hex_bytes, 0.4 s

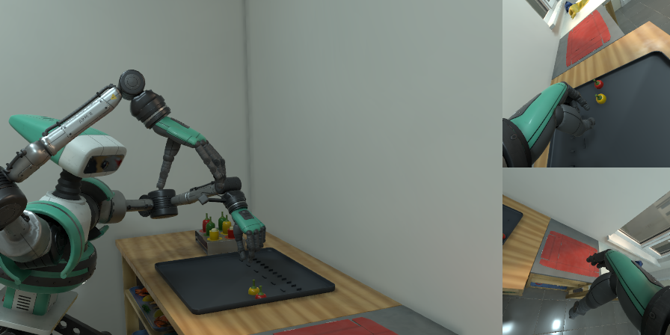R -128 187 1193, 0 100 0, 100 0 3, 96, tips 15 -12 123, 21 106 124, 4 106 125, -13 107 122, -28 104 102. L -27 488 1684, 0 100 0, -60 0 80, 8, tips 15 -30 124, 16 -63 125, 6 -44 74, -10 -40 66, -21 -39 60. Base. Camera 579, 0 13 99, 100 3 0

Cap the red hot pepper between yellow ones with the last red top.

8008008008008008000008008008008008008008008008008008008008008008009743FE891800800800EA9800800800800800800800800800800800800800800800800800800
